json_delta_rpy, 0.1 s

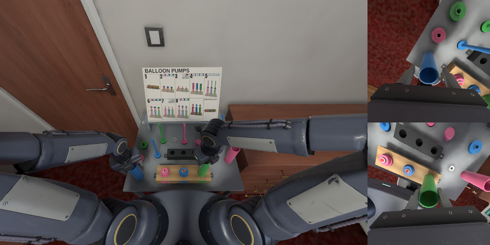R 275 -95 190, 0 0 -100, 50 -86 0, 44. L 272 238 131, 0 0 -100, 50 -87 0, 70. Base. Camera 48 0 744, 63 0 -78, 0 -100 0

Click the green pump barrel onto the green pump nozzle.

{"right": {"position": {"x": 0.1, "y": -0.8, "z": -0.8}, "grip": 0.64}, "left": {"position": {"x": -0.3, "y": 0.2, "z": -0.4}, "grip": 0.27}}
